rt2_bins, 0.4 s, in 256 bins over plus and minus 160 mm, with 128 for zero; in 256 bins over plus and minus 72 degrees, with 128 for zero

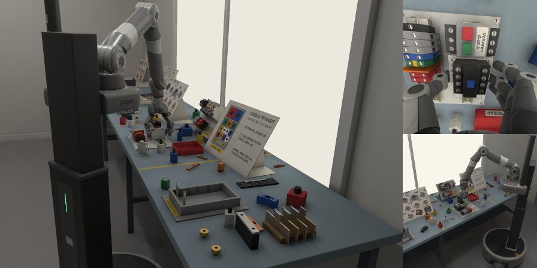R 542 214 52, 1 0 -100, 87 -49 1, 73, tips 0 -51 175, 30 59 178, 0 46 176, -30 60 179. Base. Camera -769 -1126 608, 75 59 -29, 62 -78 3

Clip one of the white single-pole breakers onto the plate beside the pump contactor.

0 128 128 140 128 128 128 158 128 128 128 128 128 128 128 128 128 128 128 128 128 128 128
